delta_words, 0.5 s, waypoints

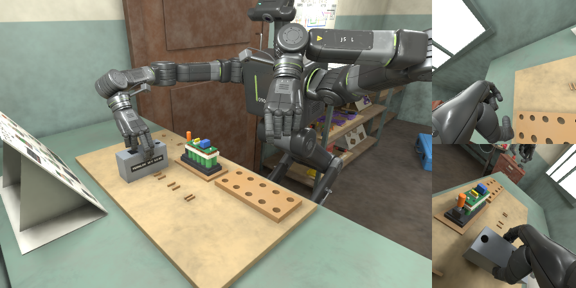R -230 380 735, 1 100 1, 67 0 -74, 52, tips 15 12 124, 23 79 125, 6 79 125, -10 42 56, -22 41 51. L 125 258 555, 0 100 1, 29 -1 96, 21, tips 16 -22 106, 17 -72 107, 6 -44 74, -10 -40 66, -21 -39 60. Base. Camera 468, 0 43 90, 100 1 0

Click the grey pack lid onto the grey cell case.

R down 3 close 14t502533492i499483497m499484496r500500500l501500501 L right 0 open 11t501511513i500486514m498493524r500500500l501500499 B500500500
